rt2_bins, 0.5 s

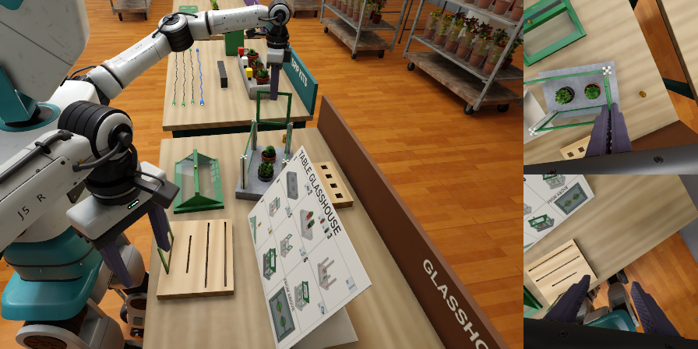R 301 -210 302, 0 0 -100, -57 -82 0, 72. L 558 460 268, 0 0 -100, 16 99 0, 3. Base. Camera 476 -521 768, 4 75 -66, 100 -2 3

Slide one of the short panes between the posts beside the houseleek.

0 128 128 128 128 128 128 111 128 128 84 128 128 128 255 128 128 128
